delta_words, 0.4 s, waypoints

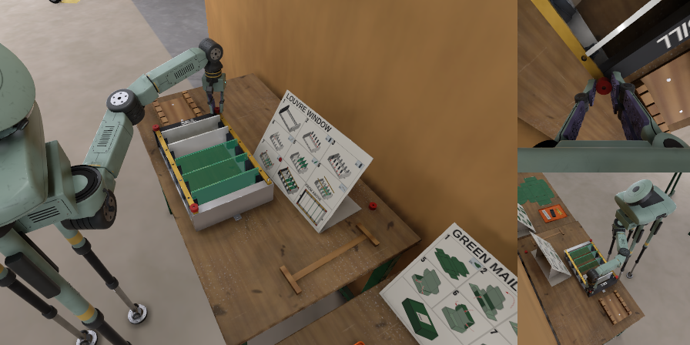R -172 756 1095, 0 100 0, -99 0 13, 24. Base. Camera 871, 0 72 69, 100 0 0

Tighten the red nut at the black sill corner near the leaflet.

R left 1 cw 29 open 10 B500500500
